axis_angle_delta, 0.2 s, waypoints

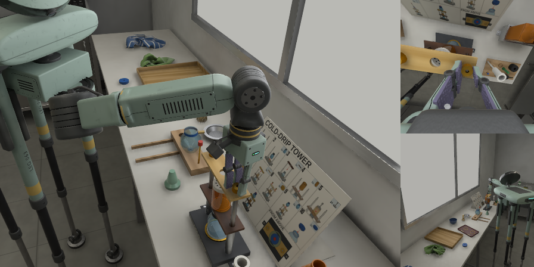R 788 -101 275, 1 0 -100, 81 -59 0, 23. Base. Camera 903 -628 785, -31 76 -57, 92 40 4

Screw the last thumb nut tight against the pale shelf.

position: -0.1 0.0 0.0; rotation: -0.01 0.05 -1.00 11.8; gripper: 3.8
base: 0.0 0.0 0.0
